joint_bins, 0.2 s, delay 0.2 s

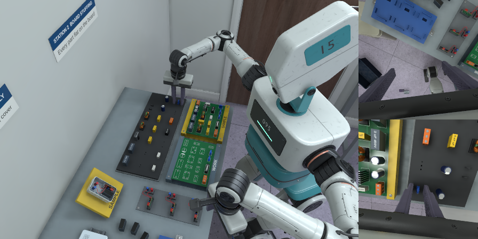R joints 126 96 -118 122 -89 99 -29, 316 -439 19, 0 0 -100, 82 -57 0, 28. L joints 127 48 -102 97 -64 102 -131, 436 251 190, 0 0 -100, 0 -100 0, 128. Torso joints 257. Base. Camera 659 508 1040, -23 -62 -75, -94 34 0

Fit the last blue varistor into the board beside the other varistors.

128 128 128 128 128 128 128 0 128 128 128 128 128 128 128 255 128 128 128 128
